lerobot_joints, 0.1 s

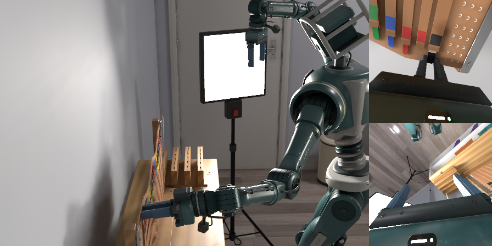R joints 145 12 -103 84 -37 97 -112, 352 -7 427, 0 0 -100, 0 100 0, 110. L joints 5 57 74 53 74 -57 -61, 303 879 227, 87 46 -16, -47 88 0, 18. Torso joints 433. Base. Camera -302 1728 849, 47 -81 -35, -87 -49 -3
{"right_j1.pos": 144.6, "right_j2.pos": 12.3, "right_j3.pos": -103.2, "right_j4.pos": 83.5, "right_j5.pos": -37.4, "right_j6.pos": 97.2, "right_j7.pos": -111.7, "right_grip.pos": 100, "left_j1.pos": 4.7, "left_j2.pos": 56.6, "left_j3.pos": 74.5, "left_j4.pos": 52.6, "left_j5.pos": 74.1, "left_j6.pos": -57.2, "left_j7.pos": -60.5, "left_grip.pos": 16, "t1.pos": 433.4, "forward.pos": 0.0, "left.pos": 0.0, "turn_left.pos": 0.0}

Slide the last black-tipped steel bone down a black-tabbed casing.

{"right_j1.pos": 144.6, "right_j2.pos": 12.2, "right_j3.pos": -103.2, "right_j4.pos": 83.4, "right_j5.pos": -37.5, "right_j6.pos": 97.2, "right_j7.pos": -111.8, "right_grip.pos": 100, "left_j1.pos": 4.6, "left_j2.pos": 56.2, "left_j3.pos": 74.2, "left_j4.pos": 52.2, "left_j5.pos": 73.8, "left_j6.pos": -57.0, "left_j7.pos": -60.9, "left_grip.pos": 15, "t1.pos": 433.1, "forward.pos": 0.1, "left.pos": 0.0, "turn_left.pos": 0.0}
